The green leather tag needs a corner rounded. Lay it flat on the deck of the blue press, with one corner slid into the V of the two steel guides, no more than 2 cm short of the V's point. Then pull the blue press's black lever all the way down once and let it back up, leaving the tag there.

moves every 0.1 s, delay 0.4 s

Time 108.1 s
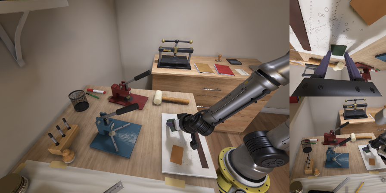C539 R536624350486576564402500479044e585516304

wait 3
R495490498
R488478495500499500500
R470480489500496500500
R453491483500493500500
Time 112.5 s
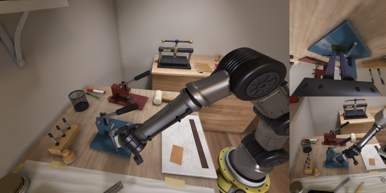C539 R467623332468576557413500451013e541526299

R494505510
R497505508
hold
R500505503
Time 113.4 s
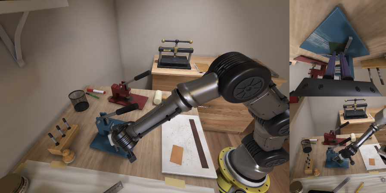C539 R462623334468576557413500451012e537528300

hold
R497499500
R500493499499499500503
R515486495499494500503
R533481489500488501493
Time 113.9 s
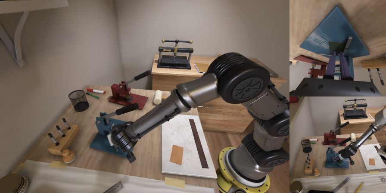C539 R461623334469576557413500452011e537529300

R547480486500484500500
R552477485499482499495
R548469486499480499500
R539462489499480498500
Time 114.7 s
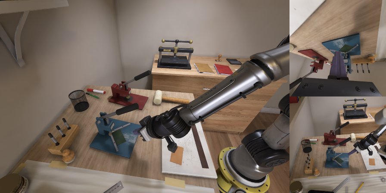C539 R493608326451577542435500424000e575513301

R504461500499487497500
R503461500498486498500
R502467499499488498500
R501475499500491498500
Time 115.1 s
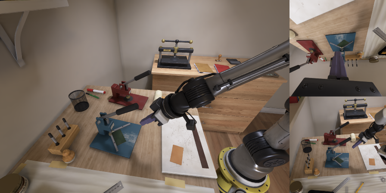C539 R499591325447579529453501412000e595507302

R501486500500495499500
R501495500
R500498500500499500500
hold
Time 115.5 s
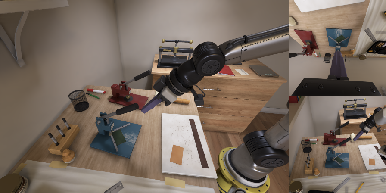C539 R500575324445581518470500405000e604506301

hold
R492490503500500501500
R483481506
R476486507500500502500
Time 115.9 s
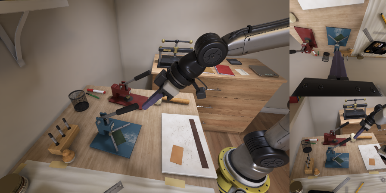C539 R500572324444582515473500404000e605506301

R473497507501500503500
R475511507
R481521505501500502500
R496525501501500503500
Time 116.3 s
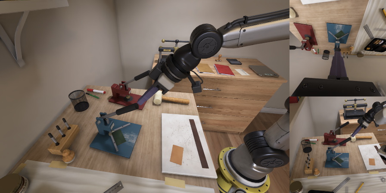C539 R495567326444581515473500404000e602506302

R510526497
R515527496500500502500
R514529496500499502500
R511528497501500502500
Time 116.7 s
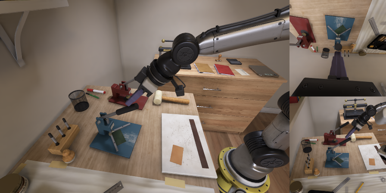C539 R486573329441579517473500404000e593506304

R508526498501500502500
R506523498
R507528498499500498500
R503523499499500498500
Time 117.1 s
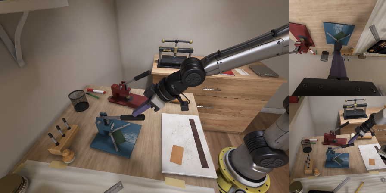C539 R492585327438577517474500403000e595506303

hold
hold
R499496501
R497485501500500497500
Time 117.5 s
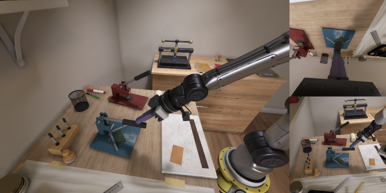C539 R494593326435574517474500403000e594507303

R493473502500500497500
R490468502499500497500
R487468503499500498500
R485470504499500498500
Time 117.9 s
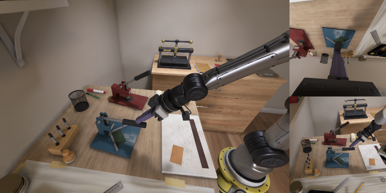C539 R493592327436575517474500403000e594507303

R484474505
R486477504500500499511
R500482500500500499500
R517486496500500499526
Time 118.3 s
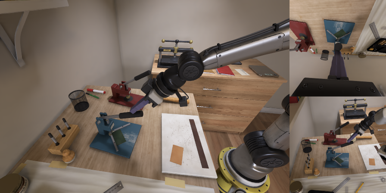C539 R489578328439578516474500403000e595506303

R529487492
R535487490500500499540
R538491489499499498536
R537497490499498498534
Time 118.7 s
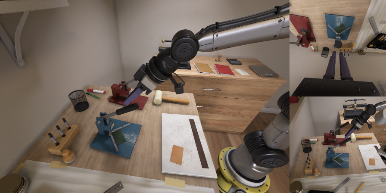C539 R486569328441579516474500403018e592506304

R528500493
R517500495500499499507
R508500497
R503500499
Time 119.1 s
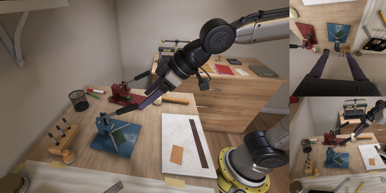C539 R502565324442580515475500403066e607506301

hold
hold
hold
R500500500
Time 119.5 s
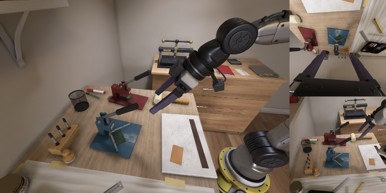C539 R509565322443581514476500403080e616507299

hold
hold
hold
hold
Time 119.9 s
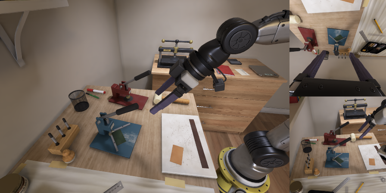C539 R509565322443581514476500403080e616507299

hold
hold
hold
hold
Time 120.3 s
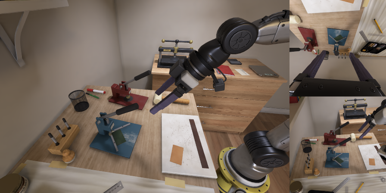C539 R509565322443581514476500403080e616507299

done
